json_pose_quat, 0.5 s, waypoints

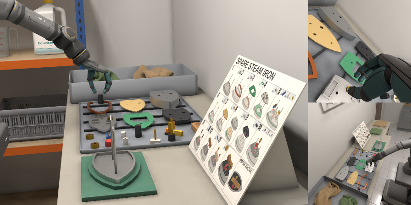R 497 176 117, 0 0 -100, 100 -8 0, 20, tips 12 23 104, 18 56 105, 3 56 105. Base. Camera 455 -1470 467, 14 96 -24, 99 -15 -4
{"arm": {"position": [0.497, 0.176, 0.117], "rotation": [0.000, 0.735, 0.679, -0.002], "gripper": 0.020, "thumb": [0.012, 0.023, 0.104], "index": [0.018, 0.056, 0.105], "middle": [0.003, 0.056, 0.105]}, "base": [0.000, 0.000, 0.000]}

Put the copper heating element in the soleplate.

{"arm": {"position": [0.542, 0.332, 0.056], "rotation": [0.001, 0.746, 0.666, 0.000], "gripper": 0.021, "index": [0.018, 0.056, 0.106]}}
